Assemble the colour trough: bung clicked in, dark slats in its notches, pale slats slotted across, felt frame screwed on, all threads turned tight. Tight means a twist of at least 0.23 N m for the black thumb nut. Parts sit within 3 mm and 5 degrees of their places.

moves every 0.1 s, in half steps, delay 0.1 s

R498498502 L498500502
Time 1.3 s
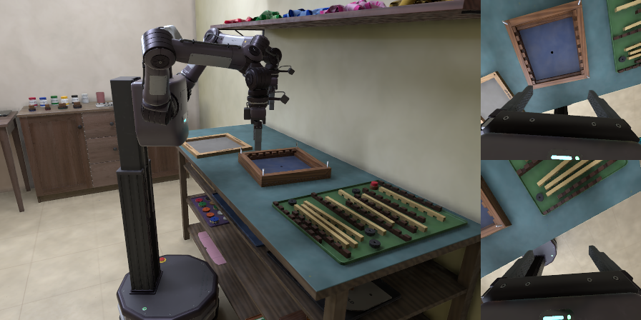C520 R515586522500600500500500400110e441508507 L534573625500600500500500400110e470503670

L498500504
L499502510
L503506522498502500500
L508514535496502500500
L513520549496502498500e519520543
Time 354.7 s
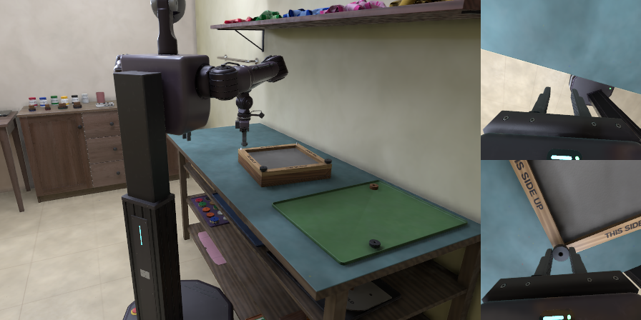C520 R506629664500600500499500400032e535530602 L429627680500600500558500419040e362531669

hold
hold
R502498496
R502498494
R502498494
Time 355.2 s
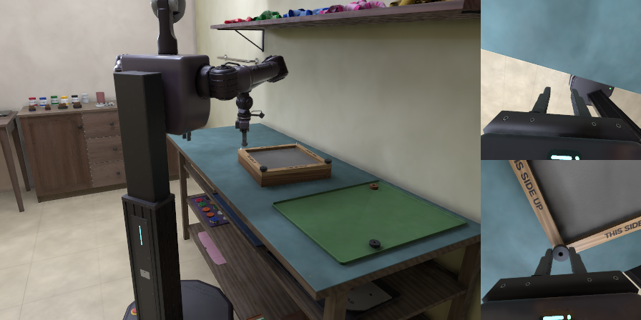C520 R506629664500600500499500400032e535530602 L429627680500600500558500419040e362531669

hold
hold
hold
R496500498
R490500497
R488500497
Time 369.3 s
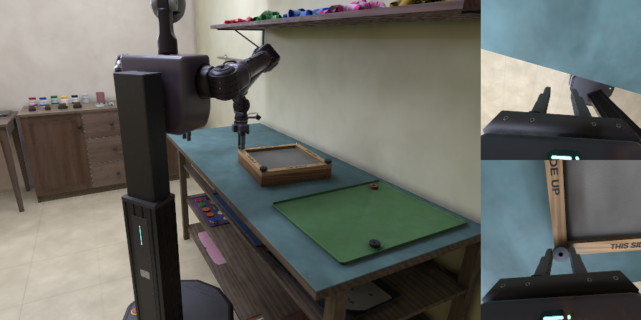C520 R502633664500600500531500405033e527519607 L429627680500600500558500419040e362531669

hold
hold
R500498496500546500500
R500498496500592500500
R500498496500606500500
R500498496500608500500
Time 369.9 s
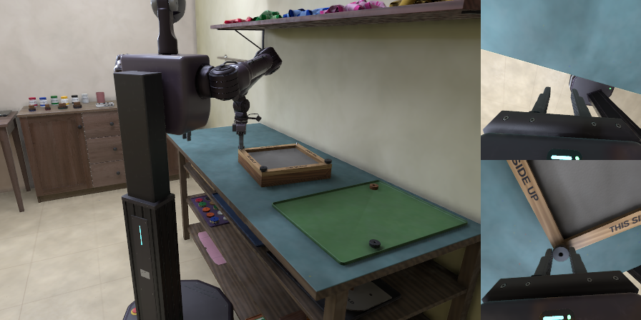C520 R502633664500600500487500401032e529522606 L429627680500600500558500419040e362531669

R500498496500608500500
R500498496500608500500
R500498496500608500500
R500498496500608500500
R500498496500608500500
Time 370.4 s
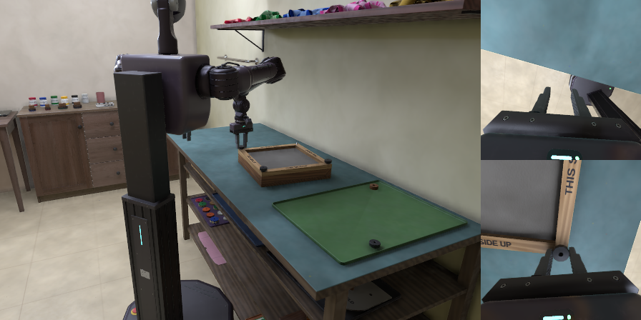C520 R502633664500600500408500460032e533531605 L429627680500600500558500419040e362531669

R500498496500610500500
R500498496500608500500e500514502
R500498496500608500500e496504502
R500498496500608500500e498504504
R500498496500608500500e498504502 Le504504502
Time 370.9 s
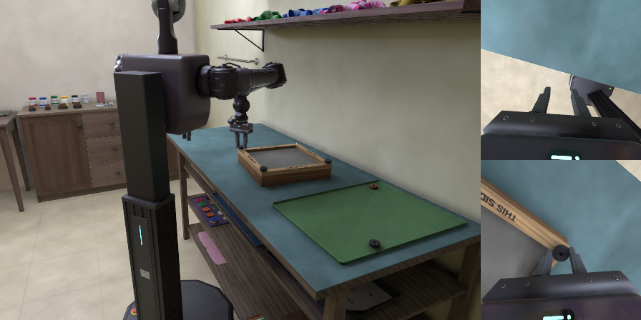C520 R502633664500600500419500559032e535537604 L429627680500600500558500419040e362531669

R500498496500608500500e496498504
R500498496500608500500e498500506
R500498496500608500500e498502504
R500498496500610500500e496500504
R500498496500610500500e498504504
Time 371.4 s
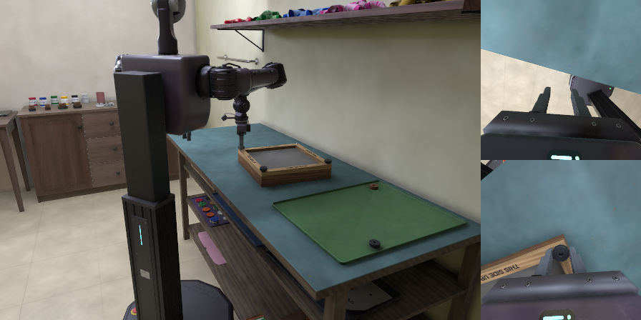C520 R502633664500600500499500600032e535537603 L429627680500600500558500419040e362531669

R500498496500608500500e498504504
R500498496500608500500e498504504
R500498496500608500500e496498504
R500498496500608500500e496500502
R500498496500608500510e496500502
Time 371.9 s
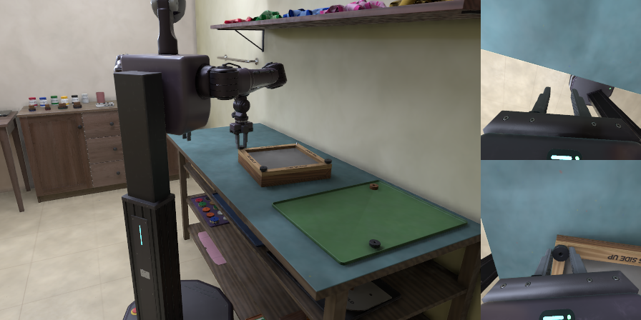C520 R502633664500600500591500542032e535537603 L429627680500600500558500419040e362531669

R500498496500608500506
R500498496500594500500
R500498496500516500500e496500506
R500498496500434500500
R500498498500398500500
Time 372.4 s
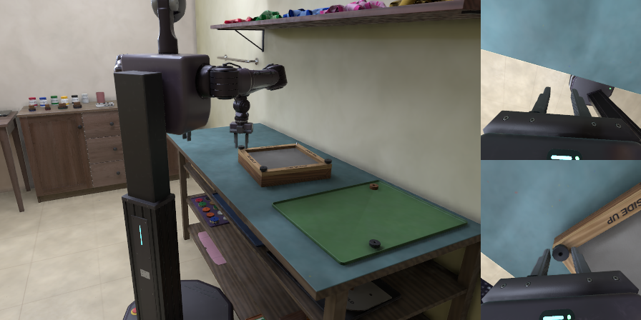C520 R502634664500600500598500480042e535538603 L429627680500600500558500419040e362531669

R500498498500390500500
R502498498502390500500e489472507
R502498496502392500500
R500498496500392500500
R500500496500390500500e479468511
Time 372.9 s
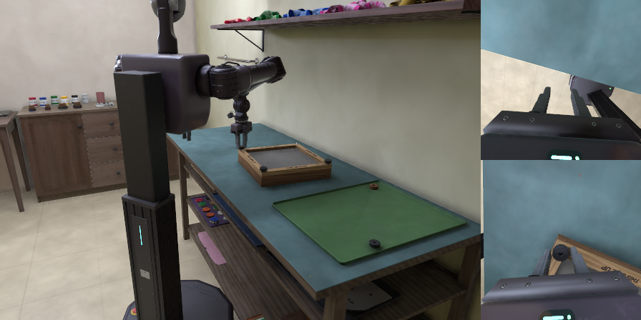C520 R502633664500600500561500580038e533531604 L429627680500600500558500419040e362531669

R500498498500390500500
R500498498500392500500
R500498498502392500500e490488505
R502498496502392500500e498500502
R502498496500392500500e498502502
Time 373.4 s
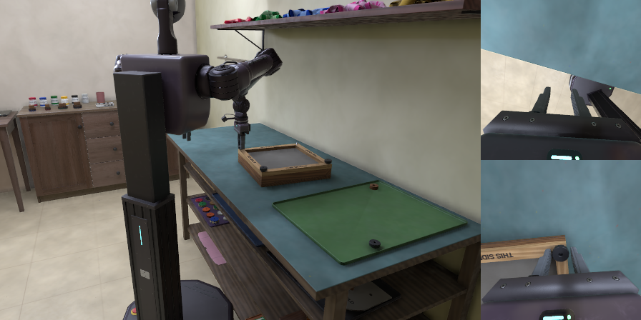C520 R502633664500600500471500596038e529523606 L429627680500600500558500419040e362531669

R500500496500392500500e496504504
R500498498500390500500e498504502
R500498496500390500500e500508502
R500498496500392500500e498502502
R500500496502390502500e496502504
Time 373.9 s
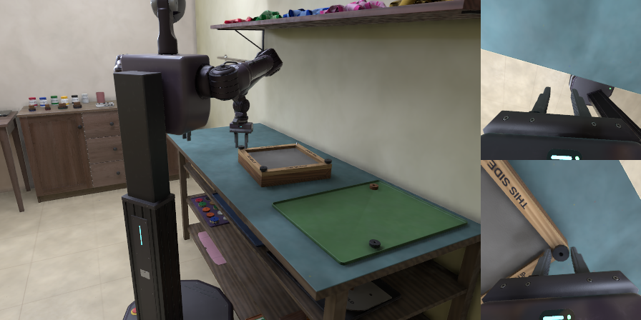C520 R502633664500600500403500523038e529524606 L429627680500600500558500419040e362531669

R500500498500390502500e496504504
R502498498500392500500e496504504
R500498496502392500500e496502504
R500498496502390500500e498502502
R500498496500390500500e496504504
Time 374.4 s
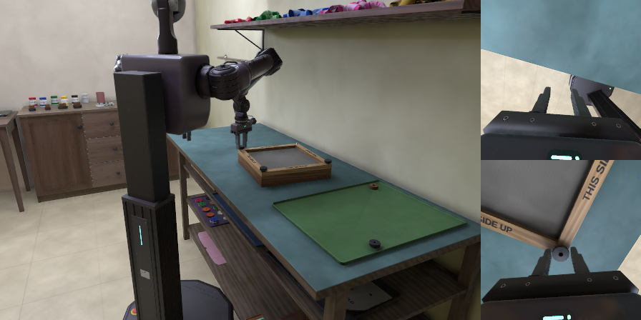C520 R502633664500600500439500421038e529523606 L429627680500600500558500419040e362531669

R500498498500392500491e494498504
R500498498500392500500
R500500496500398500500
R500498496500436500500
hold
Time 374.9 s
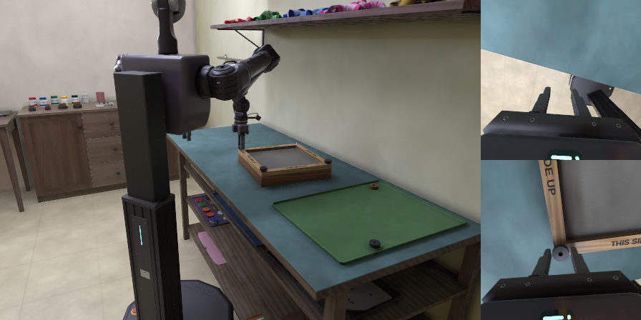C520 R502633664500600500531500405037e527520607 L429627680500600500558500419040e362531669

hold
R502498496500500500495
hold
hold
R502498496500548500500
R500498496500594500500
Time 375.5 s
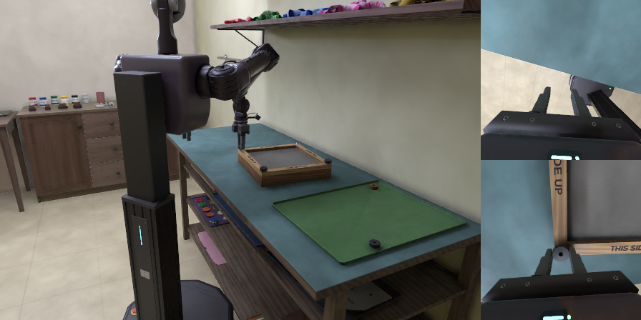C520 R502633664500600500531500405032e526519607 L429627680500600500558500419040e362531669

R502498496500608500500
R502498496500608502500
R502498496500608500500
R502498496500608500500
R500498496500610500500
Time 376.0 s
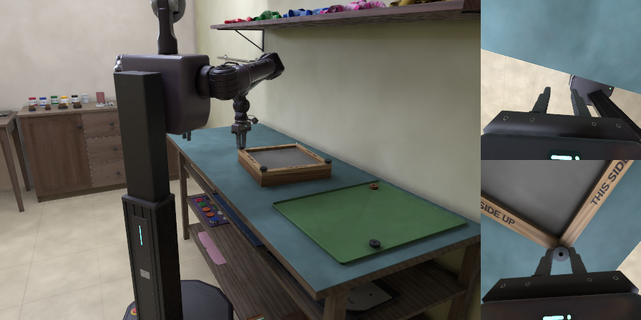C520 R502633664500600500434500425032e531527605 L429627680500600500558500419040e362531669

R500498496500610500500
R500498496500608500500
R500498496500608500500
R500498496500610500500e500520498
R500498496500610500500e498506504
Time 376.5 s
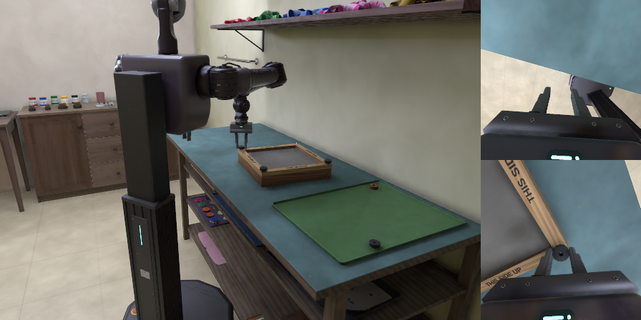C520 R502633664500600500400500509032e535536603 L429627680500600500558500419040e362531669

R500498496500608500500e496498506
R500498496500608500500e496502504
R500498496500610500500e496502504
R500498496500608500500e496504504
R500498496500608500500e496502504
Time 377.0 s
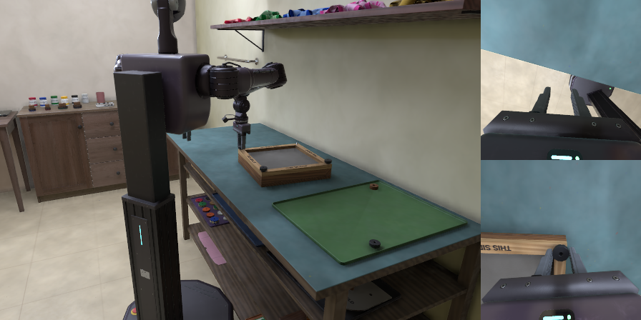C520 R502634664500600500467500595032e535537603 L429627680500600500558500419040e362531669

R500498496500610500500e496502504
R500498496500610500500e496502504
R500498496500610500500e496498506
R500498496500608500500e496502504
R500498496500608500500e496504502
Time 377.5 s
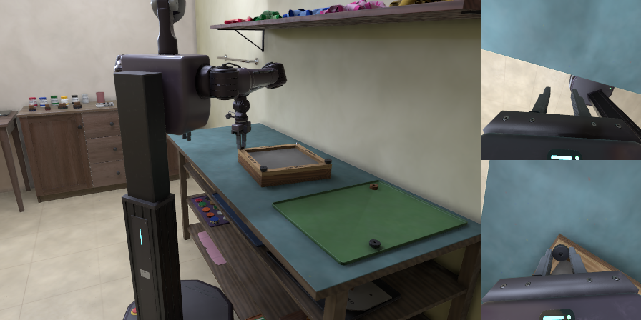C520 R502634664500600500557500582032e535537603 L429627680500600500558500419040e362531669

R500498496500610500500e496504502
R500498496500610500510e496502504
R500498496500608500506e496504502
R500498498500594500500
R500498498500518500500
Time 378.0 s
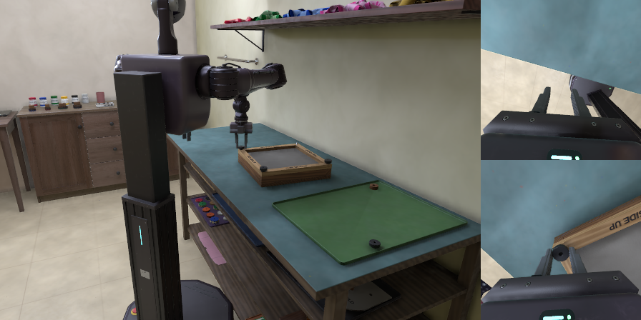C520 R502634664500600500599500483032e535537603 L429627680500600500558500419040e362531669

R500498496500434502500
R500500496500396500500e493474508
R502500498502390500500
R500498498500392500500
R500498496500392500500e483472511
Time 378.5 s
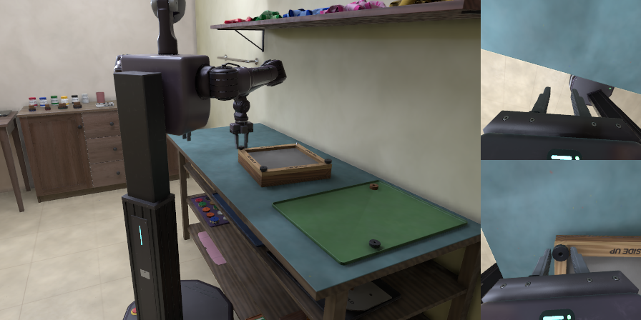C520 R502634664500600500592500540038e534534604 L429627680500600500558500419040e362531669

R500498498500390500500
R500498498500390500500
R500498496502392500500e481472509
R502498496502392500500
R500498496500390500500e488486505
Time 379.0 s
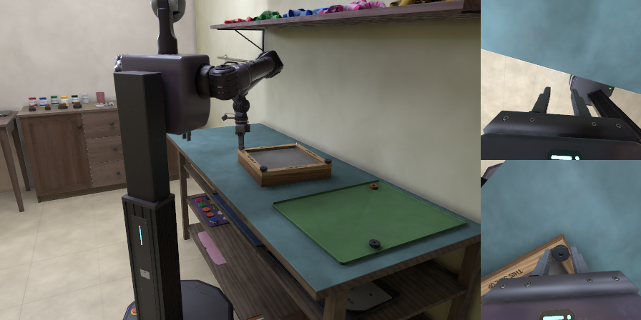C520 R502634664500600500502500600038e530525606 L429627680500600500558500419040e362531669

R500498496500390500500e496504504
R500500496500392500500e500508502
R502500498500392500500e496502504
R502498498500392500500e494498504
R500498498500392500500e498502502
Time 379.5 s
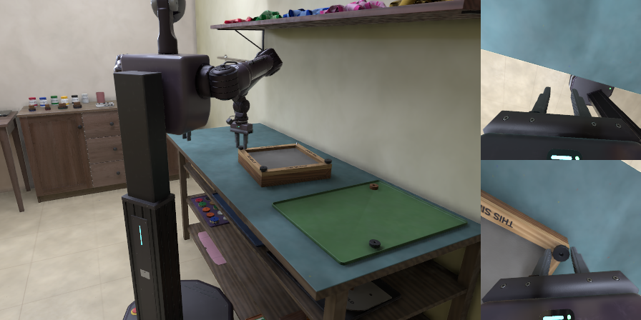C520 R502634664500600500414500552038e529524606 L429627680500600500558500419040e362531669

R498498496500390500500e498504502
R500498496500390502500e498502502
R502498496500390502500e500508502
R502500498502390500500e500506502
R500500496502392500500e496504504
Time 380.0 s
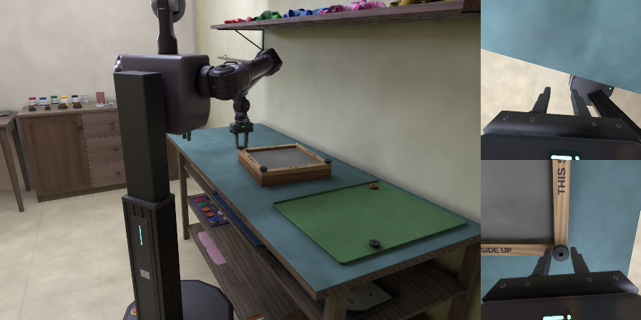C520 R502634664500600500413500451038e529523606 L429627680500600500558500419040e362531669

R500498496500392500500e496504504
R500498496500390500500e496504504
R500498498500390500491
R500498498500390500500
R500498496500398500500
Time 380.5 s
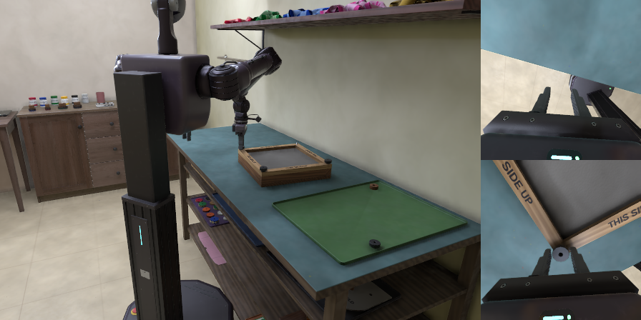C520 R502634664500600500498500400038e528522606 L429627680500600500558500419040e362531669

R500498496500438500500
hold
hold
hold
hold
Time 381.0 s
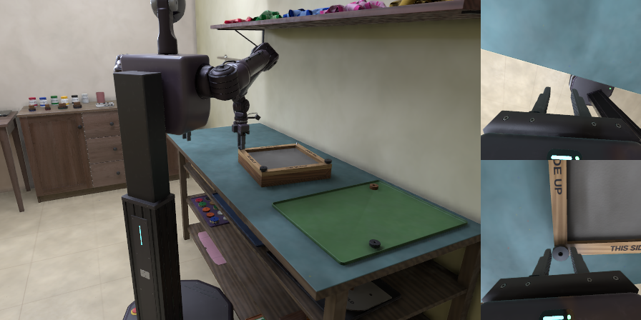C520 R502634664500600500535500406033e525518607 L429627680500600500558500419040e362531669

R502500496500500500495
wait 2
R502500496500544500500
R502500496500588500500
R502500496500602500500
R502500496500604500500
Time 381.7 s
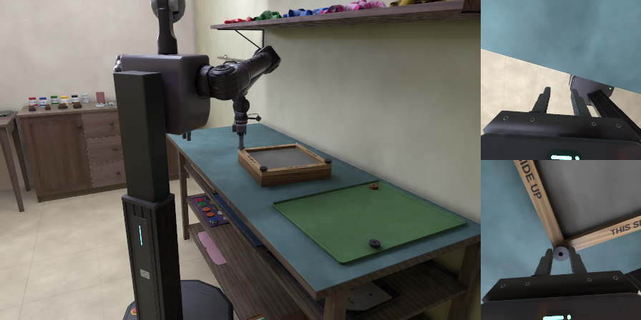C520 R502634664500600500503500400032e527521607 L429627680500600500558500419040e362531669

R502500496500604500500
R502500496500602500500
R502500496500602500500
R502500496500604500500
R500500496500604500500
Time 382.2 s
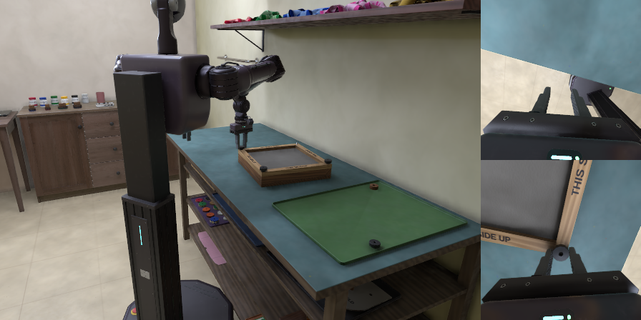C520 R502634664500600500413500451032e532530605 L429627680500600500558500419040e362531669

R500500496500604500500
R500500496500604500500
R500500496500604500500e500516502
R500500496500602500500e496504504
R500500496500602500500e496502504
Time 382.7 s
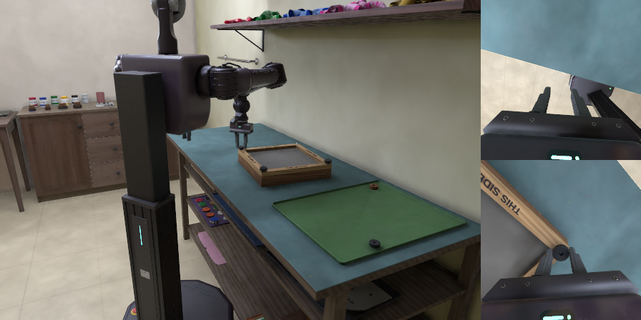C520 R502634664500600500412500547032e535537603 L429627680500600500558500419040e362531669

R500500496500604500500e496504502
R500500496500604500500e496502504
R500500496500604500500e496504504
R500498496500606500500e496502504 Le508498503
R502498496500606500500e498502506
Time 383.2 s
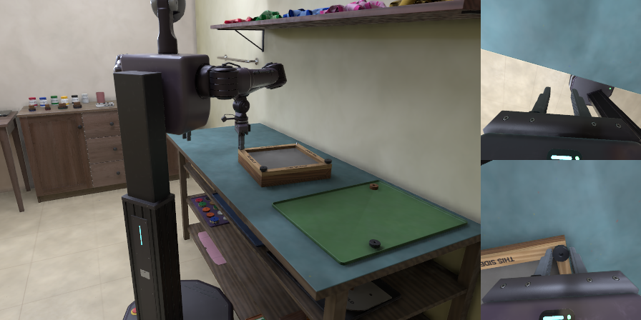C520 R502634664500600500479500598033e535537603 L429627680500600500558500419040e362531669

R502498496500606500500e496500504
R502498496500606500506
R500498496500606500510e496504504
R500500498500604502505e496498506
R500500498500592500500e494498506
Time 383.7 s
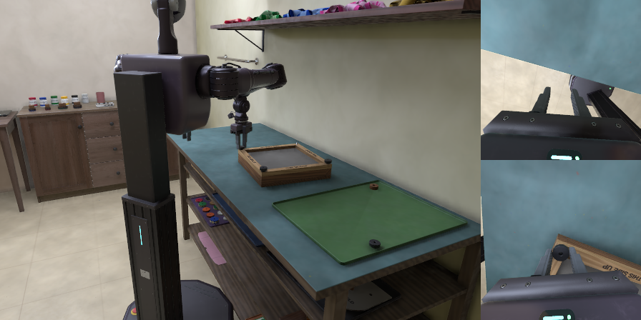C520 R502634664500600500578500563035e535537603 L429627680500600500558500419040e362531669

R500498496500524500500
R500498496500450500500
R500498498500418500500e487478509
R498498498502412500500
R500498498502412502500
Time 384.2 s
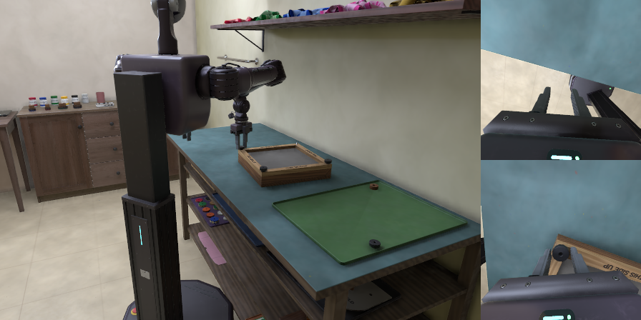C520 R502634664500600499573500569038e534534604 L429627680500600500558500419040e362531669

R502498496500414500500
R502498496500414500500
R500498498500412500462
R500500496500412500500
R500498496500418500500
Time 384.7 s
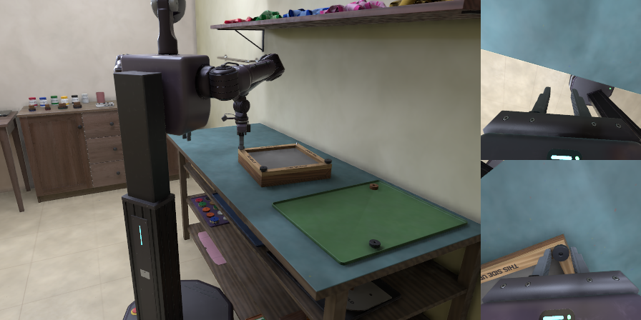C520 R502634664500600500489500599038e532528605 L429627680500600500558500419040e362531669

R500498496502450500500
R500498498502484500500
hold
hold
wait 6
R502500498500540500500
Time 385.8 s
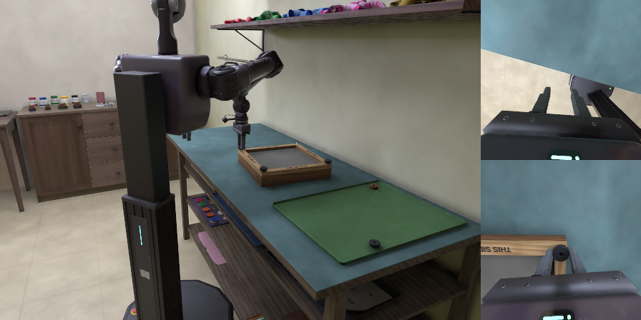C520 R502634664500600500460500592032e530526606 L429627680500600500558500419040e362531669

R502500498500584500500e508524499
R500500496500600500500
R500498498500466500500
hold
R500498498
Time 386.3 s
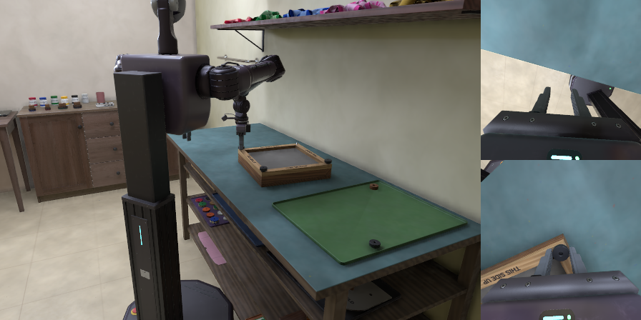C520 R502634664500600500505500600033e532528605 L429627680500600500558500419040e362531669

hold
hold
R500498496500512500500
R500498496500528500500
R500498498500536500500
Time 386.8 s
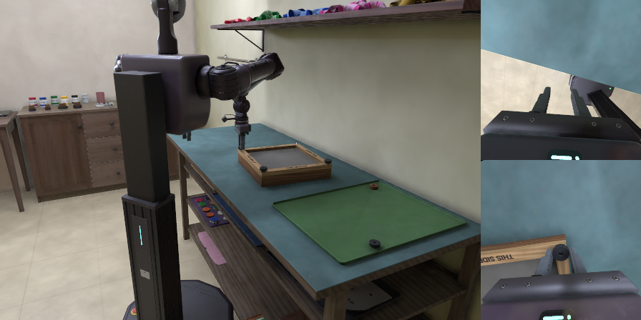C520 R502634664500600500478500597032e531528606 L429627680500600500558500419040e362531669

R500498498500534500500
R502498498502522500500
hold
R502498498500506500500
R500498498500504500500
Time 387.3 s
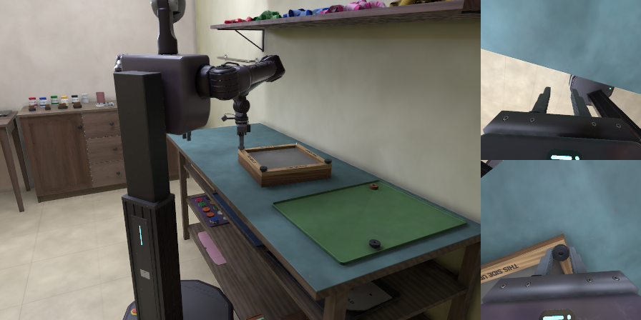C520 R502634664500600500498500600032e532530605 L429627680500600500558500419040e362531669

R500498498500502500510
R500498498500502500506
hold
hold
hold
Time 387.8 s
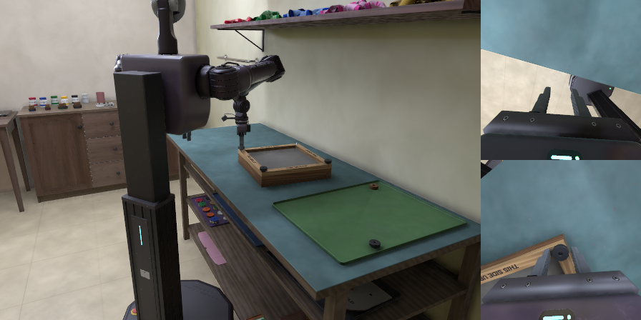C520 R502634664500600500499500600042e532530605 L429627680500600500558500419040e362531669

hold
hold
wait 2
R507484488500500500505
R514468475
R528470446502502500500
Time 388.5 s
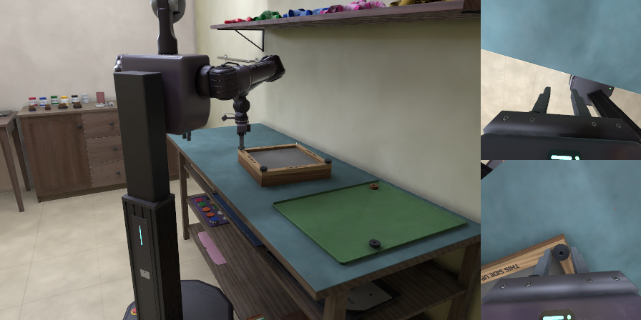C520 R502633664500600499500501600038e533529604 L429627680500600500558500419040e362531669

R544480417500504500500e558476440
R555490399500506500500e563482426
R561498390500510500500e566492412
R562500386500514500500e561498404
R560500388498514500500e555502395
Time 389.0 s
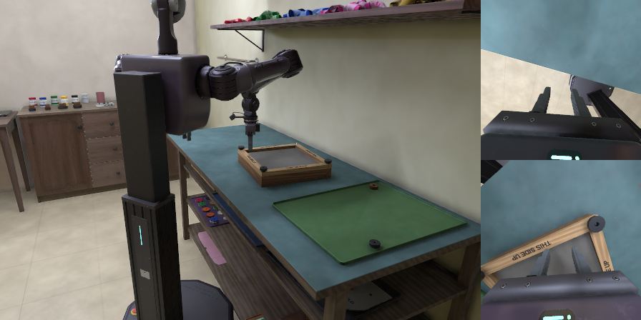C520 R515628642500600500505500600043e549524585 L430627680500600500558500419040e362531669

R560500388498514500500e545504389
R560500388500516500500e541526372
R560498386500516500500
R564500384498516500500
R564500386498516500500
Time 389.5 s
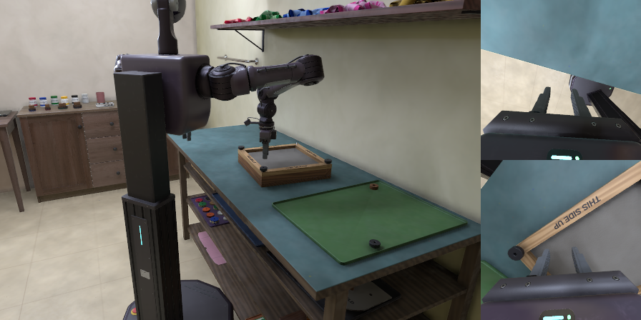C520 R531628611500600500519499598043e561528550 L430627680500600500558500419040e362531669

R559500390500516500500
R557500390500516500500
R558500388500514500500
R560500388500516500500e436528383
R560500386498516500500e436492406
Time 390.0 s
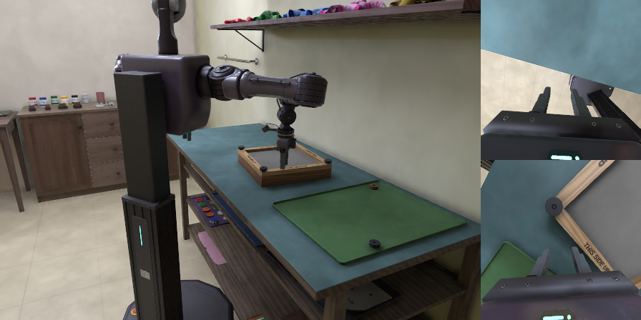C520 R548628580499600501533499594043e552541508 L430627680500600500558500419040e362531669

R562500386498516498500e439466424
R561498390500516498500e442452440 Le504498500
R561498390500516498500e449454456
R560498388498516500500e454472465
R560498388500516500500e458482469
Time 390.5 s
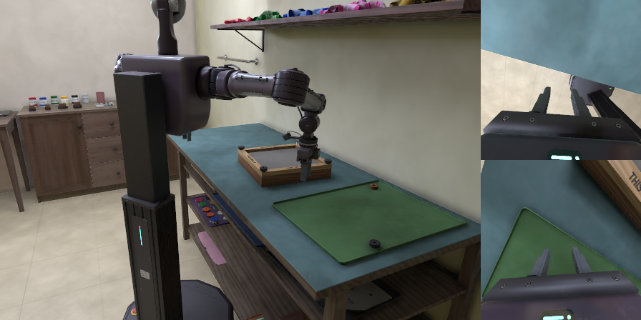C520 R565629549500600500547500588043e534533487 L430627680500600500558500419040e362531669

R558500388500516500500e465490478 Le500506502
R558500388500516498500e479490489
R558500388498514498500e486494493
R557498390498514500500e496496498
R557498390500516500500
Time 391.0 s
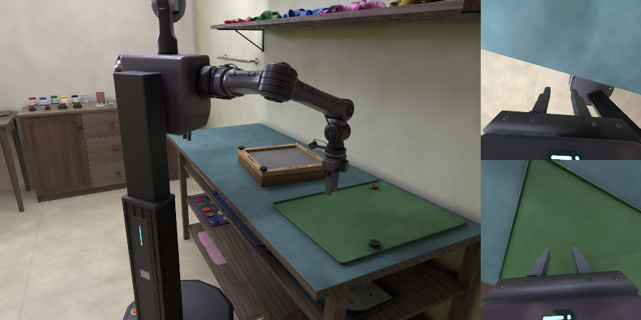C520 R581629520500600501559500581043e525529481 L430627680500600500558500419040e362531669

R559498390500514500500
R560498388500512498500
R557502390498510498500
R555508393498508498500
R542534419
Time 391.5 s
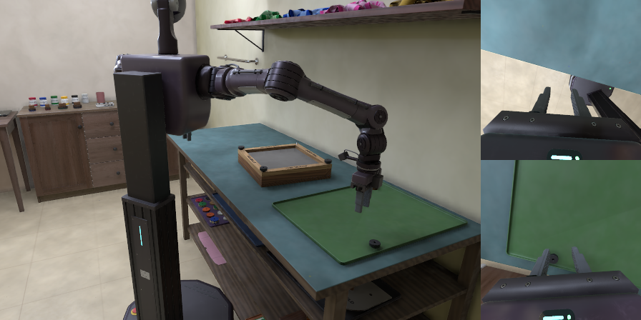C520 R599629487500600501569500572043e531529486 L430627680500600500558500419040e362531669

R528560446
R514556475
R503540492
R496520498
hold
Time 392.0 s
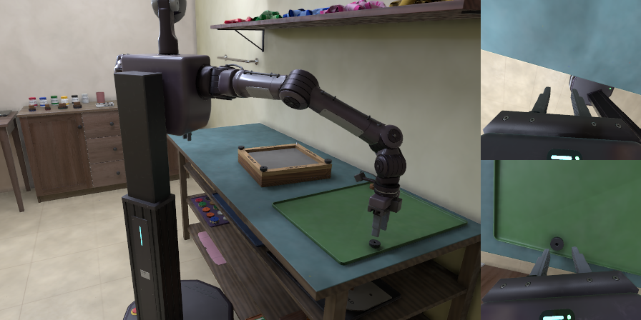C520 R607640474500600500570500571043e542536494 L430627680500600500558500419040e362531669

hold
hold
hold
hold
R496498502
